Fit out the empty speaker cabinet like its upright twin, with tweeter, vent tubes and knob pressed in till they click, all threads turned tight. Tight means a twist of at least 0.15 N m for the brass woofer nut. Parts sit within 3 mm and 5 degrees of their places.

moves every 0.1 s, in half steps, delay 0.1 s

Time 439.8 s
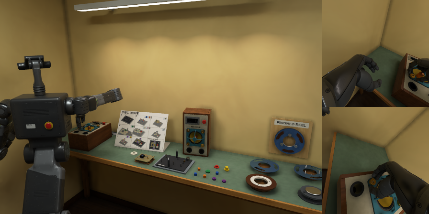C516 R331675730501600500447501585027t515526624i524568626m506568625r490539562l478540556e415601692 L279658711564571530542500409029t515475624i524432625m506431626r490460566l479461560e231675620

R499496502499436502500r500500502
R499498502502440501500r500500502
R502498501502446501500l501500501
R501498503502450501500e502520501
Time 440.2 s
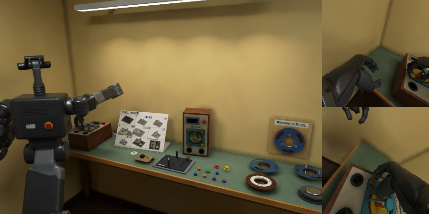C516 R331675730500600500414500551028t515525624i524568626m506568625r490540565l478540558e417593691 L279658711564571530542500409029t515475624i524432625m506431626r490460566l479461560e231675620

R499498502500450500500e509558499
R501500498500446500500l500499501e510580497
R501498498500434500500e498588499
R503498499501422498500
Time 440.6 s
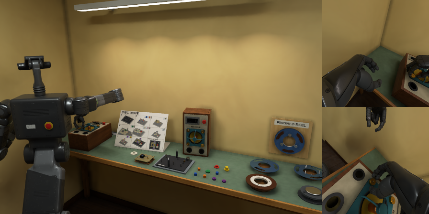C516 R331675731500600500401500515028t515525624i524568626m506568625r490540566l479539559e418602691 L279658711564571530542500409029t515475624i524432625m506431626r490460566l479461560e231676620

R501502498501410498500
R497498501500402500500
R496500499500398500500
R498498499501398498500i500498500e401504536
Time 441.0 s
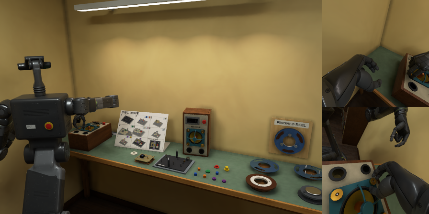C516 R331675731500600500413500451028t515525624i524568626m506568625r490540566l479539560e409613695 L279658711564571530542500409029t515475624i524432625m506431626r490460566l479461560e231676620

R501500498501428498500t500504501i500494500m500496501
R501500498501468498500
R503506497t500505500i500494500m500495500
Rt500506500i500499500m500494500
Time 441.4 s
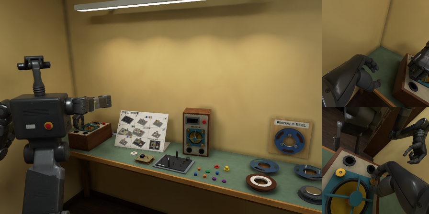C516 R330675731500600499440499420021t515528625i524564626m506565626r490540566l479539560e395614699 L279659711564571530542500409029t515475624i524432625m506431626r490460566l479461560e231676620

R503502499t500504499i499498499m500498499
R502500501502504501500t500509497i499495498m500496498r500501498l500501498
R502500501502534501500t501514495i499492497m500493496r500500497l501500497
R503500499500574500500l501500497e572496478
